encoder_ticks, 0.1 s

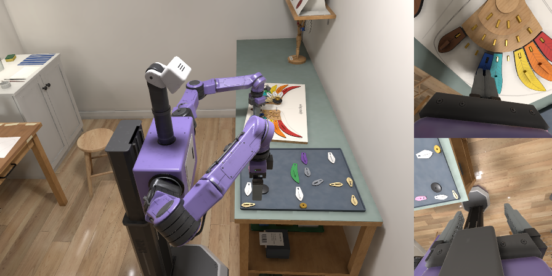R joints 152 51 65 112 -3 -125 100, 376 -196 1152, 0 0 -100, 0 -100 0, 94. L joints 104 92 77 82 53 110 -13, 411 627 896, 0 0 -100, 54 -84 0, 4. Torso joints 690. Base. Camera 331 -945 1893, -11 80 -59, 99 9 -6
3777,2628,2784,3318,2014,623,3186,94,3230,3099,2920,2979,2657,3304,1898,4,690,0,0,2048

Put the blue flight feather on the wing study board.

3777,2628,2784,3319,2015,623,3186,94,3227,3100,2914,2980,2664,3288,1905,0,690,0,0,2048
